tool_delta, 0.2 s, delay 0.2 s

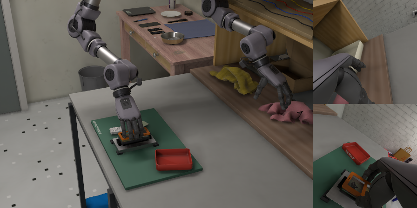R -83 826 1303, 7 100 3, 38 0 -93, 41, tips 15 20 124, 23 76 125, 5 76 125, -13 76 122, -33 70 109. L 420 749 1390, 0 100 -1, -77 1 64, 96, tips 15 12 123, 26 -105 124, 5 -106 125, -16 -106 122, -40 -102 103. Base. Camera 890, 0 48 88, 100 1 0

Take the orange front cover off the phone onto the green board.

R500501494500500500485t505541483i498475494m500487497r500493499l500500500 L500500500 B500500500
